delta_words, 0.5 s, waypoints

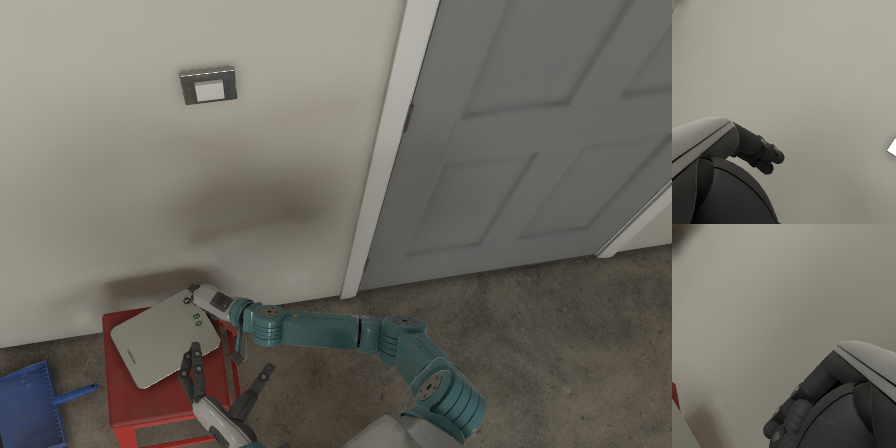R -205 1708 537, -42 87 26, -74 -49 46, 0, tips 21 44 80, 18 48 125, 6 44 75. L -84 1197 283, 18 22 96, 97 14 -21, 96, tips 15 12 123, 21 -106 124, 4 -106 125. Camera 2320, 6 92 40, 100 -6 0

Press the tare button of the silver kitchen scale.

R down 47 tipaway 0t500500500i500501500m500500500 L left 24 down 72 away 16 tipnear 2 tipright 3
